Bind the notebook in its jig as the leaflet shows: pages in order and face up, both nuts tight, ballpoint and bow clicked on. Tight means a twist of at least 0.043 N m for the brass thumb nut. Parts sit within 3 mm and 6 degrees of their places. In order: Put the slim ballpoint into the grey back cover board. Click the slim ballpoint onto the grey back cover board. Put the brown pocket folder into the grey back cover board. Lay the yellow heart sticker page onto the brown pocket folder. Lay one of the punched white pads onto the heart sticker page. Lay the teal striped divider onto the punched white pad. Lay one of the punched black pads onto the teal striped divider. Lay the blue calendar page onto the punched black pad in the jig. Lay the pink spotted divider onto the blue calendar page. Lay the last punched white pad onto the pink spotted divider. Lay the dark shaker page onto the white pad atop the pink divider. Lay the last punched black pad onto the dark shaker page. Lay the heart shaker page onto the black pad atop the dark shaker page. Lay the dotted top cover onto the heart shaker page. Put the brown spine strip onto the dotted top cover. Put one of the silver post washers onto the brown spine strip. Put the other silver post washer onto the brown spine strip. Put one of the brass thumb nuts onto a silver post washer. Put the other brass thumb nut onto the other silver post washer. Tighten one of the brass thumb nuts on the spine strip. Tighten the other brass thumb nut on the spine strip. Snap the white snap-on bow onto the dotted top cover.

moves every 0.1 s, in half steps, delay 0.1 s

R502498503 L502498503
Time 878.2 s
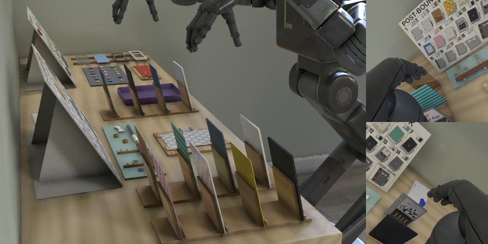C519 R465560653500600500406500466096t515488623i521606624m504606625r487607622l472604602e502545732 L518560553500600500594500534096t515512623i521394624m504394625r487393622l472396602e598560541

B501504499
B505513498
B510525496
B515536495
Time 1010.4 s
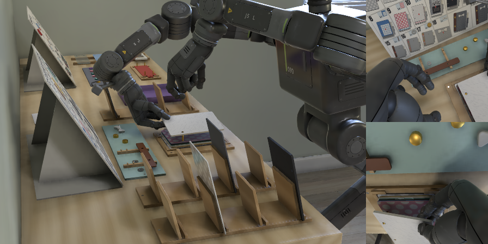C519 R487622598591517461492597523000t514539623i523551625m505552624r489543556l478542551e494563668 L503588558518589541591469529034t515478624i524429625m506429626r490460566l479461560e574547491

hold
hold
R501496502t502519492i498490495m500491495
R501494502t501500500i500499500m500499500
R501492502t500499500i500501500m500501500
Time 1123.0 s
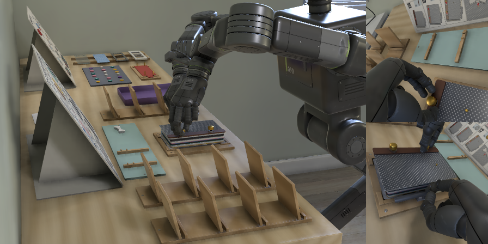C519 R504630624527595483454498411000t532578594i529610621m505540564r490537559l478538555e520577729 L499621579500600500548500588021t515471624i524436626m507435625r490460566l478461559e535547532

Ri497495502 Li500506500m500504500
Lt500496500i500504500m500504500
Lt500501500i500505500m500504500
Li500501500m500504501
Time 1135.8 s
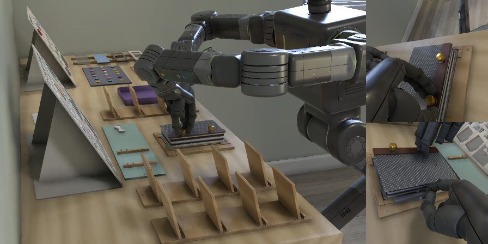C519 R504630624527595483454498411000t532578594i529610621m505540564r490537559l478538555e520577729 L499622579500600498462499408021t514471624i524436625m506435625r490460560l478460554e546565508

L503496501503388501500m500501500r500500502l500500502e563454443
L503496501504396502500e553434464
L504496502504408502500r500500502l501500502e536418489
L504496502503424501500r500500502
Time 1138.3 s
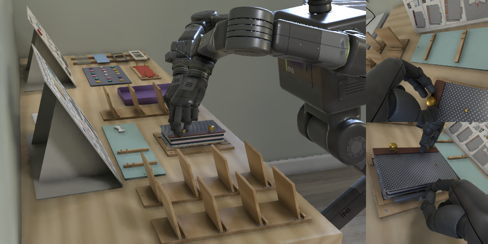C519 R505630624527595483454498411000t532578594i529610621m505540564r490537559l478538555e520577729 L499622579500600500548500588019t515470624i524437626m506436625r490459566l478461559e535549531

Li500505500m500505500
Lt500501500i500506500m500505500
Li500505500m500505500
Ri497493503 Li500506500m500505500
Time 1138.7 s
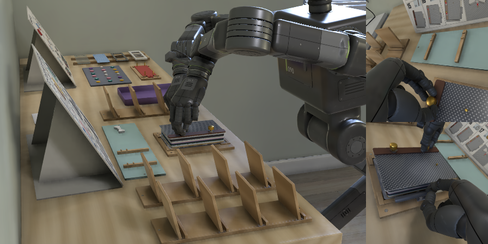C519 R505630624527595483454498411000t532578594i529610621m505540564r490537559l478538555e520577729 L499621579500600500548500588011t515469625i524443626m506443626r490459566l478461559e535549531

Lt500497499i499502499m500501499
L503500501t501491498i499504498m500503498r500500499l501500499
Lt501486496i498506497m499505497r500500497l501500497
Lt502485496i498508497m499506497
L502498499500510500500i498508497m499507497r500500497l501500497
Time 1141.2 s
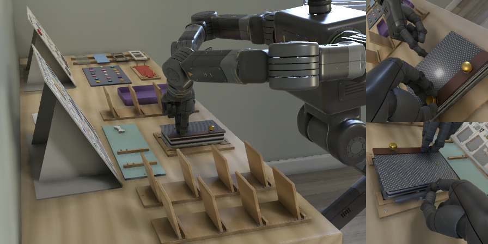C519 R505630624527595483454498411000t532578594i529610621m505540564r490537559l478538555e520577729 L499622579499600499494499400007t515465624i524443626m505444625r490457556l478459551e549564505

L502498499501620497500t499489496e427518587
L502498499499618498500
L502498499499618498500
L502498499499602498500m501507496e451500583
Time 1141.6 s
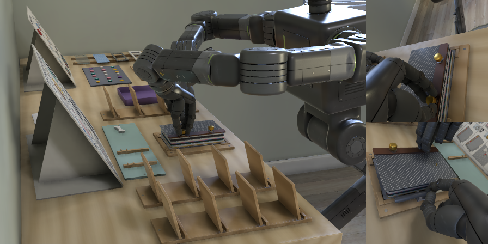C519 R504630624527595484454498411000t532578594i529610621m505540564r490537559l478538555e520577729 L499622579499600500425499434007t514465624i524444626m505443625r490457556l478459551e537567522

L502496499498582497500
L502496499497552499500
hold
Ri496492503
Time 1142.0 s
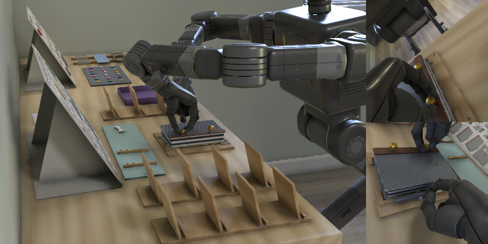C519 R504630624527595483454498411000t532578594i529610621m505540564r490537559l478538555e520577729 L499622580500600501403500478007t513466624i524444626m507443625r490457556l478459551e532567530

hold
hold
L502496499499496498500t501493498i499505498m499504498
Ri497492503 L502498499499490498500t500499500i500501500m500501500
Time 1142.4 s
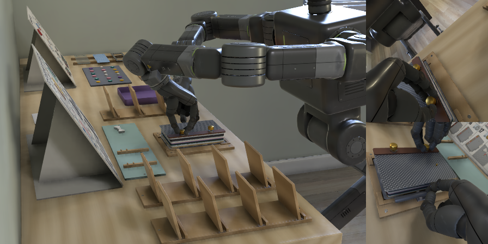C519 R505630624527595483454497411000t532578594i529610621m505540564r490537559l478538555e520577729 L499622580499600500402500478007t513466624i524445626m507443625r490457556l478459551e532567530

L502498499500474500500t500501500i500499500m500499500
L503498498500454500500t500501500i500498500m501499500
L503498498500424500500t500502500i499498500m500498500e528500444
Ri497493502 L502498499500400500500t500502500i500498500m500498500
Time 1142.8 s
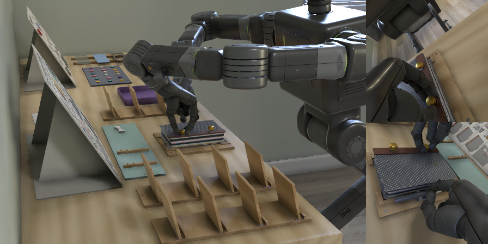C519 R504630624527595483454497411000t532578594i529610622m505540564r490537559l478538555e520577729 L499622579500600500409500458011t513468624i525442626m507441626r490457556l478459551e535567524

L502498499500386500500t501505500i500493500m500494500r500502502l500501502e557494411
L502498499503382501500t502503500i500493499m500494499r500501504l500501503e564488411
L502498499503382501500t502501500m499496499r500502507l501502506
L503496501503384501500i499496500m499499500l500500504e567466431
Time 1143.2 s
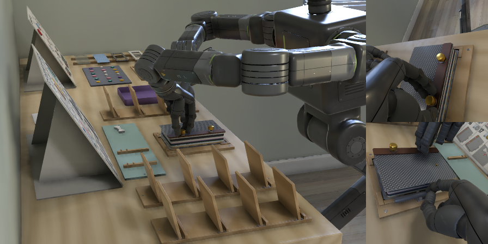C519 R504630624527595483454497411000t532578594i529610622m505540564r490537559l478538555e520577729 L499622579500600499462499407021t514472624i524436625m507435625r490458559l478460553e547565508

L504496502503390501500i499499500r500500504l500500502
L504496502503400501500i500501500m500501500r500500502l500500502e550436466
L503498501503412501500m500501500r500500502
L503498501501426502500e520414506
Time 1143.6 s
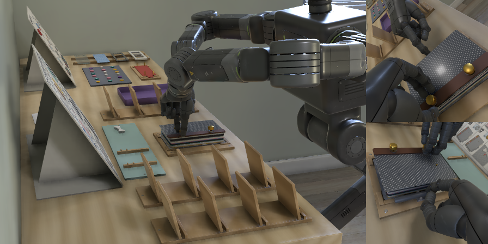C519 R505630624527595483454497411000t532578594i529609622m505540564r490537559l478538555e520577729 L499622579500600500532500405021t515471624i524435625m506435625r490459564l478460557e556554501

L503498501500438500500r500501502l501500501
L503498501500442500500
Ri497494502 L503498501500440500500l500500501e501450523
L503498501500440500500e498496504
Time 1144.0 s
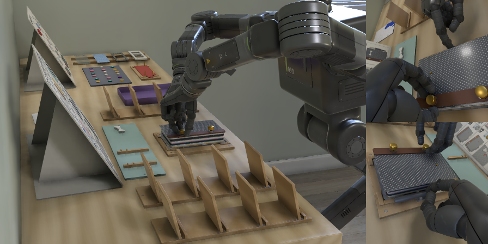C519 R505630624527595483454497411000t532578594i529610622m505540564r490537559l478538555e520577729 L499622579500600499569500427021t515471624i524435625m506435625r490460566l479460559e558539505

L503498501500438500500e492536488
L500498500500434500500e484548489
L499496498501422502500
L498496501501406502500
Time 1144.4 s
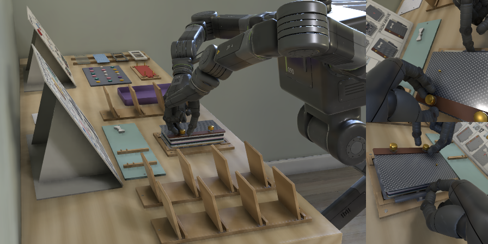C519 R505630624527595483454498411000t533578594i529610621m505540564r490537559l478538555e520577729 L499622579501600500593499462021t515471624i524435625m506435625r490460566l478460559e555546504

L501498502501392502500e441494564
Ri498494502 L501498502500384500500
L500498500499382498500e433488595
L503500501499382498500
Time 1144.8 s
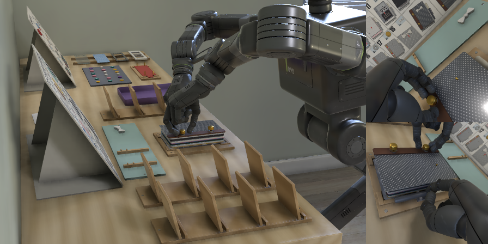C519 R504630624527595483454497411000t532578594i529610621m505540564r490537559l478538555e520577729 L499622579500600501594500533021t515471624i524435625m506435625r490460566l478460559e543546518

L503498501497394499500
L504500500497412499500
Ri497494502 L504500500499442498500e478506543
L504500500499472498500
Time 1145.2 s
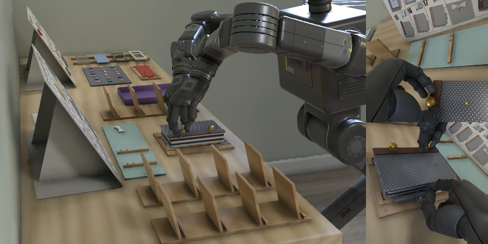C519 R504630624527595483454498411000t533578594i529610621m505540564r490537559l478538555e520577729 L499622579499600500554500584021t515471624i524435625m506435625r490460566l478460559e536548531

L502498499
hold
hold
Lt500498500i500502500m500503500
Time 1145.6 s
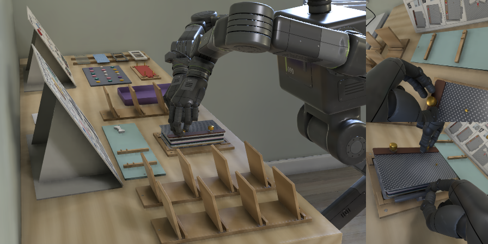C519 R504630624527595483454498411000t532578594i529610621m505540564r490537559l478538555e520577729 L499622579500600500548500588021t515471624i524436625m506435625r490460566l478460559e535547532

Lt500496500i500504500m500505500
Lm500505500
Lt500497500i500504500m500505500
Lt500502500i500504500m500505500
Ri496494502 Li500504500m500505500
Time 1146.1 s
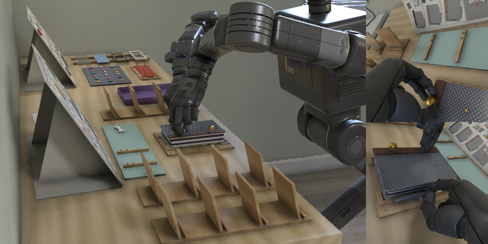C519 R504630624527595483454498411000t532578594i529610621m505540564r490537559l478538555e520577729 L499622580500600500548500588012t515468624i524440625m506442625r490460566l478460559e535547532

Li500504500m500501500
Li500505500
Lt501497500i499501500m500502499
Lt501492498i498503498m500505498r500500498l501500499
Lt501487497i498505498m500507497r500500497l501500497
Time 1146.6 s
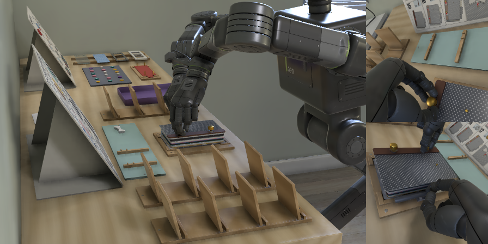C519 R505630624527595483454497411000t532578594i529610621m505540564r490537559l478538555e520577729 L499622579500600500548500588011t515469624i524443626m506444625r490460566l478460559e535547532

Lt501491498i499504498m500505498
Ri497494502 L503498501500504500500t501493498r500500497l500500498
L502498499500526500500r500500497l500500498
L502498499501552502500l500500498
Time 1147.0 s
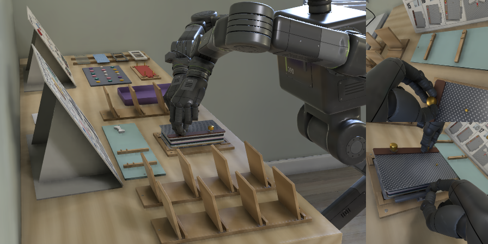C519 R505630624527595483454497411000t532578594i529610621m505540564r490537559l478538555e520577729 L499622579500600500550500587009t515467624i524443625m506444625r491460562l479460556e536547531

L502498499503582501500t500492497i499505498m499506497r500500497l501499498
L502498499500602500500t500493498m499505498l500499498e546492423
L502498499500614500500r500499497l500499498e558496413
L504498500500618500500t500491498l500500498
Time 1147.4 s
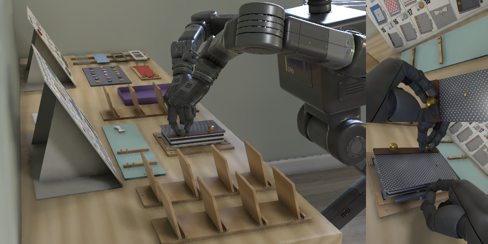C519 R505630624527595483454497411000t532578594i529610621m505540564r490537559l478538555e520577729 L499622579500600500589500546008t516467624i524443625m506445625r491460559l479459553e544546518

L504498500502618499500t500490497i499506498m500505497l500499498e570508413
L504498500503614501500t500489497m500506497r499499499
Re497500499 L503498498503598501500i499507498e549488457
L503498498503582501500t500489497i498508498r499499499
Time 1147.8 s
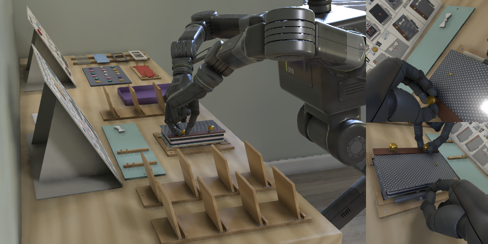C519 R505630624527595483454498411000t532578594i529610621m505540564r490537559l478538555e520577729 L499622579500600499596499471007t515466623i524443625m506445625r490459557l478458551e555546504

L502498499500570500500i498509497m500507497r500499499
L502498499500566500500e510496494
Ri497494502 L502498499502564499500e502510496
L502498499502562499500
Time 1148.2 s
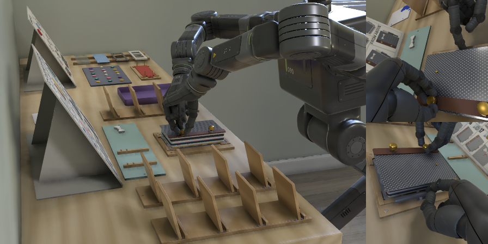C519 R505630624527595483454498411000t532578594i529610621m505540564r490537559l478538555e520577729 L499622579500600499571500430007t515466624i524443625m506445625r490458556l478458551e558545503

L502498499502562499500
L502498499502568499500
L502498499502580499500e477572501
L503498498500588500500
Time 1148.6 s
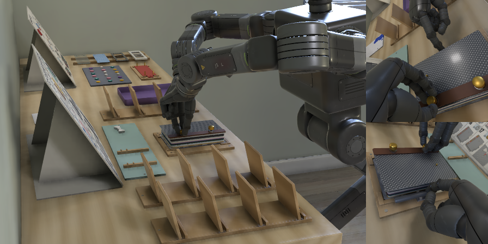C519 R505630624527595484454498411000t532578594i529610621m505540564r490537559l478538555e520577729 L499622580500600500534500406007t515466624i524443625m506445625r490458556l478458551e555557501

L503498498499600498500e449548539
L502498499499610498500
L502498499499618498500e431528575
L502498499499620498500
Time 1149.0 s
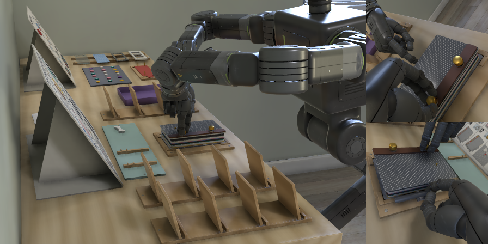C519 R505630624527595484454498411000t532578594i529610621m505540564r490537559l478538555e520577729 L499622580499600500467500406007t515466624i524443625m506445625r490458556l478458551e544566511

L501498497499618498500e436504593
L501498497499612498500
Ri497493503 L501496497500596500500t500491497r500499499
L502498496500570500500e473494555
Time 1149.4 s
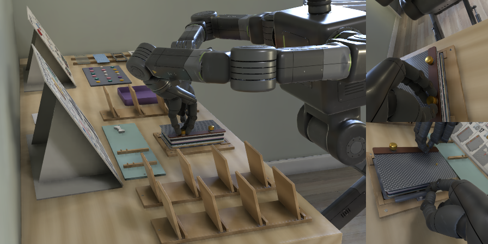C519 R505630624527595483454498411000t533578594i529611621m505540564r490537559l478538555e520577729 L499622580500600500411500455007t514466624i524443625m506445625r490458556l478458551e534567527

L502498496498540501500t500493498i499507498m500506497
Ri497493502 Lt501491497m500507497
Lt502489497
Lt502488496i498507497m500508496
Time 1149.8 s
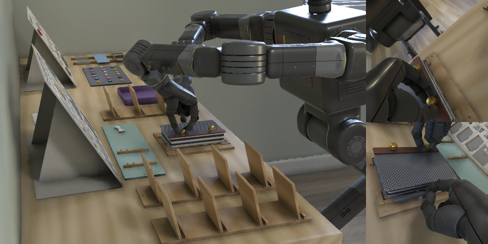C519 R505630624527595484454498411000t532578594i529610621m505540564r490537559l478538555e520577729 L499622580500600500402500479007t514467624i524444625m506445625r490457556l478458551e532566531

Ri497492502 L501498497500498500500
L501498497500496500500t501493498i499504499m500505498
L501498497500494500500t500499500i500501500m499501500
Ri496492503 L501498497498484501500t500501500i500499500m499499500
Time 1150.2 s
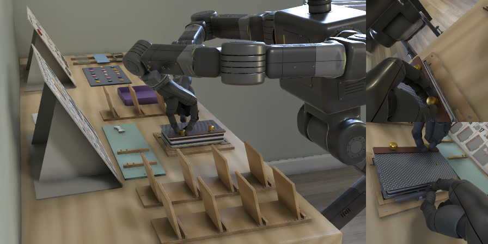C519 R505630624527595484454498411000t533578594i529610621m505540564r490537559l478538555e520577729 L499622580500600500402500478008t514467624i524444625m507445626r490457556l478458551e532566531

L501498497498468501500t500502500i500499500m500499500
L503498498501446502500t500502500i500498500m500498500
L503498498501416502500t500503500i500498500m500498499e534502434
Ri496492503 L502500499500392500500t501504500i500493500m500492499r500502502l500501502
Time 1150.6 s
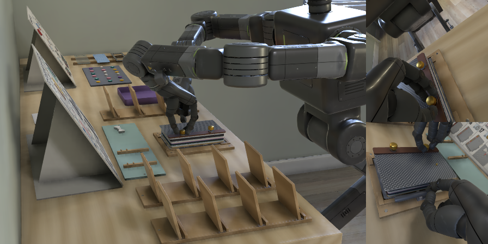C519 R505630624527595483454498411000t533578594i529610621m505540564r490537559l478538555e520577729 L499622579500600500411500455013t513469624i525441626m506442626r490457556l478458551e536567523

L502498499500382500500t501502501m500491499r500501503l500501503e559492410
Ri496492503 L503498501503380501500i499496500r500502507l501503504
L503498501503378501500t501499500i499497500m500499500l501501505e570474420
L503498501503384501500i499498500r500501503
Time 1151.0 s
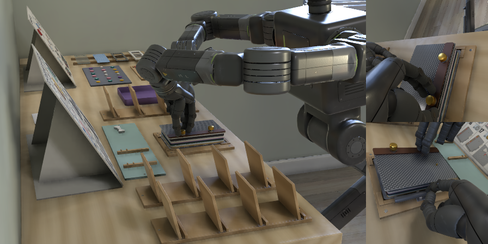C519 R505630624527595483454497411000t532578594i528610622m505540564r490537559l478538555e520577729 L499622579500600499467499406022t514472625i524437625m506433625r490459561l479461555e547564507

Ri497492502 L501498502503392501500m500502500r500500502l500500503e559450451
L502498503504400502500r500500502e547428473
L502496503503416501500l500500502
L503494501501430502500i500501500r500500502e520412513
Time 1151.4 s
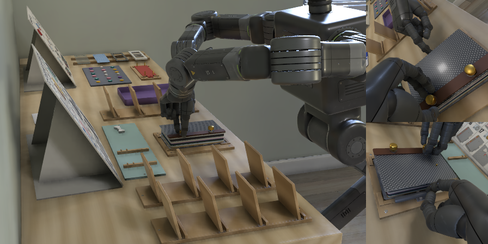C519 R505630623527595483454497411000t532578594i529610621m505540564r490537559l478538555e520577729 L499622579500600499536499407021t515471624i523435625m506435625r490460564l479461558e556551501

L503498501501442502500l500500501
L503498501501444502500
L504498502502444499500e501454523
L504498502502442499500e496500505
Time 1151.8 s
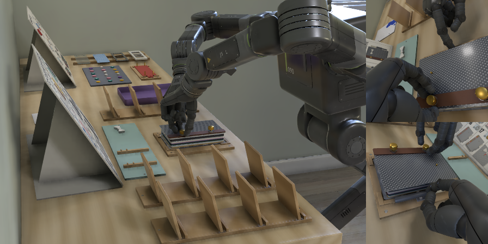C519 R505630623527595483454498411000t532578594i529610621m505540564r490537559l478538555e520577729 L499622579500600500570500428021t515471624i523435625m506435625r490460566l478461560e558537507

Ri497492503 L503498501500440500500e493538485
L499498498500440500500e487546487
L499496498500426500500
L498496501500408500500
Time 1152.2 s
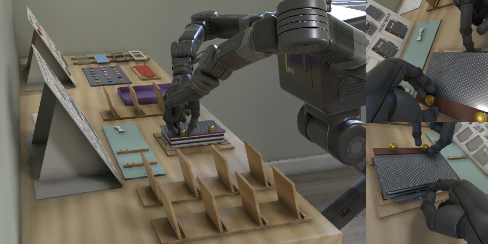C519 R505630624527595483454498411000t532578594i529610622m505540564r490537559l478538555e520577729 L499622579501600500592499462021t515471624i523435625m506435625r490460566l478461560e555544505

L502498503498394501500e441498564
L501500502498386501500
Ri497493502 L501498502498384501500e432490591
L503498501500382500500
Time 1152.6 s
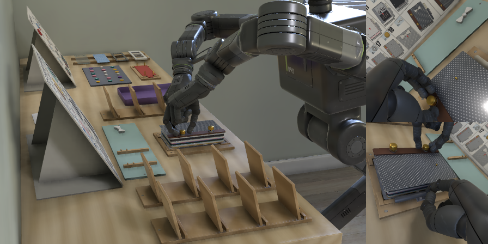C519 R505630624527595483454497411000t532578594i529610622m505540564r490537559l478538555e520577729 L499622579500600501595500531021t515471624i523435625m506435625r490460566l478461560e544544518

L503498501498392501500e447506588
L503500501499408498500
L503500501499438498500
L504498500499470498500
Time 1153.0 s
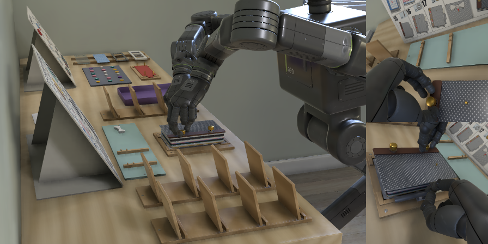C519 R505630624527595483454497411000t532578594i529610621m505540564r490537559l478538555e520577729 L499622579499600500555500584021t515471624i523436625m506435625r490460566l478461560e536546531

hold
hold
L502500499500500500500
Lt500498500i500502500m500502500
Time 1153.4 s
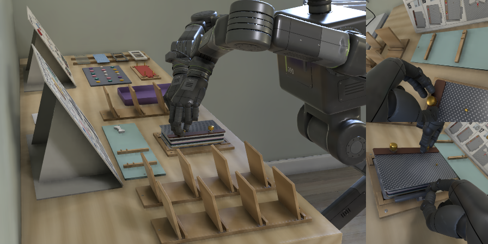C519 R505630624527595483454498411000t532578594i529610621m505540564r490537559l478538555e520577729 L499622579500600500548500588021t515471624i523436625m506435625r490460566l478461560e535546532

Lt500496500i500505500m500504500
L502498499m500504500
Lt500496500i500505500m500504500
Lt500501500i500505500m500504500
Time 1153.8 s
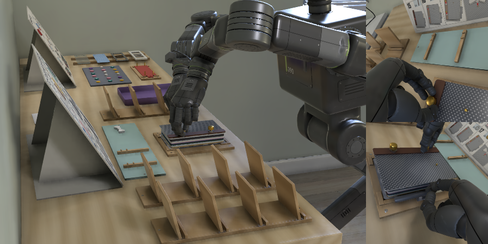C519 R505630624527595483454498411000t532578594i529610621m505540564r490537559l478538555e520577729 L499622579500600500548500588013t515468624i523441625m506439625r490460566l478461560e535546532

Li500505500m500505500
Li500500499m500505500
Li500499499m500505500
Lt500495499i500504499m500501499
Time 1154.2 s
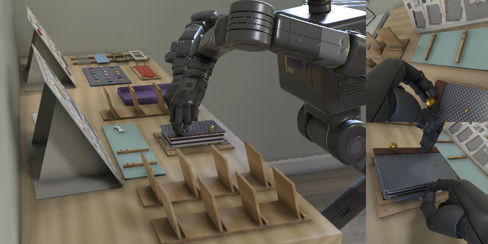C519 R505630624527595483454498411000t532578594i529610621m505540564r490537559l478538555e520577729 L499622579500600500548500588012t515469624i524442625m506444626r490460566l478461560e535546532

Lt501491498i499507499m500502498r500500497l500500497
L503498501500504500500t501493498i499505499l501500497
Ri496492503 L503498501500522500500t501493498i499505498m500503498r500500497e508490490
L502498499500546500500t500492498m500504498r500500497l501499498
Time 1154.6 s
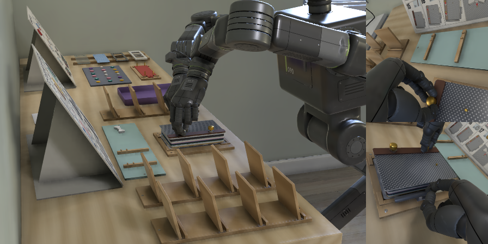C519 R505630624527595483454498411000t532578594i529610621m505540564r490537559l478538555e520577729 L499622579500600500553500585009t515467624i524443626m506443625r490460563l479461557e536546532

L502498499500570500500i499506498l500500498
L502498499500586500500t501492498r500500497l500500498e537488436
L502498499500592500500t501491497i498506498m500505498r500500497l500500498
Ri497492502 L502498499500592500500t501489497i498507498l500499498
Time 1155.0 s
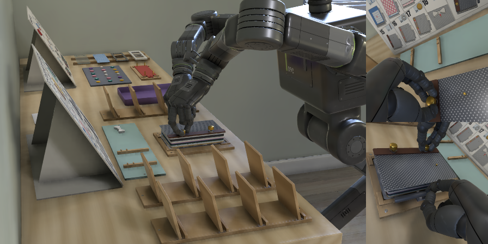C519 R505630624527595483454497411000t532578594i529610622m505540564r490537559l478538555e520577729 L499622579500600499588500547008t515467624i524444625m506444625r491460559l479460554e542544521

L503498498502592499500t501488496i498508497m499506497r500499498l500499498e555508422
L503498498503592501500l500499498
L503498498501594502500r499499498e556506438
Ri497493502 L503498498500592500500i498509497m500504498r499499499l500499499
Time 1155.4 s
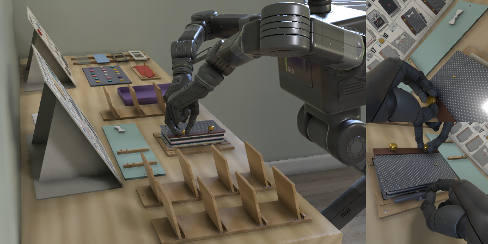C519 R504630624527595483454497411000t532578594i529609621m505540564r490537559l478538555e520577729 L499622579500600500599500486007t516466624i524443626m506445624r490459557l478459552e552545507

L504498500500584500500e535492473
L503498501502576499500e525480487
L502498499502570499500t497490497i498510496r500498499
L500496500501566502500e506522487
